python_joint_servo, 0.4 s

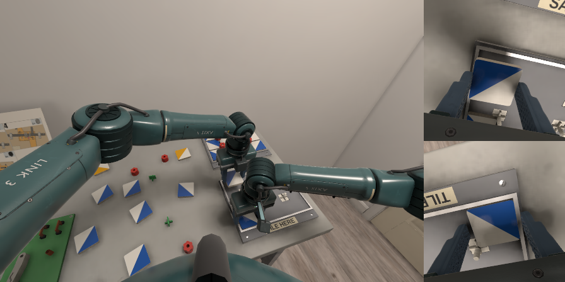R joints 61 36 -90 111 -118 82 -120, 365 -109 33, 0 1 -100, -29 96 1, 66. L joints 83 -5 -106 62 -89 73 84, 483 -73 76, 0 0 -100, 29 -96 0, 55. Torso joints 489. Base. Head 0 42. Camera 113 0 573, 74 0 -67, 0 -100 0
right.servo_j([1.073, 0.628, -1.578, 1.938, -2.056, 1.433, -2.090])
right.gripper.move(0.066)
left.servo_j([1.449, -0.085, -1.856, 1.074, -1.546, 1.276, 1.465])
left.gripper.move(0.055)
torso.move(0.489)
base.move(0.000, 0.000, 0.000)
head.move(-0.002, 0.741)

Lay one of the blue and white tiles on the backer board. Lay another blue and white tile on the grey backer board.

right.servo_j([1.164, 0.639, -1.470, 2.075, -1.928, 1.599, -1.788])
left.servo_j([1.437, -0.089, -1.862, 1.068, -1.553, 1.265, 1.466])
left.gripper.move(0.045)
head.move(-0.003, 0.740)
